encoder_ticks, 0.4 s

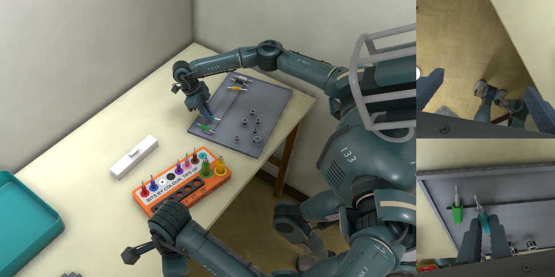R joints 87 35 -100 51 -74 105 25, 509 -317 52, -46 6 -89, -14 -99 0, 13. L joints 121 55 -108 83 107 -100 42, 490 352 251, 0 0 -100, 26 -97 0, 110. Torso joints 269. Base. Camera 384 666 1060, 8 -65 -76, -99 -13 1
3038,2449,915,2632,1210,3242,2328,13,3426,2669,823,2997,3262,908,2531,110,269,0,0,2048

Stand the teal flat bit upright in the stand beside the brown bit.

3084,2525,925,2860,1139,3144,2345,1,3426,2669,823,2997,3262,909,2531,110,269,0,0,2048
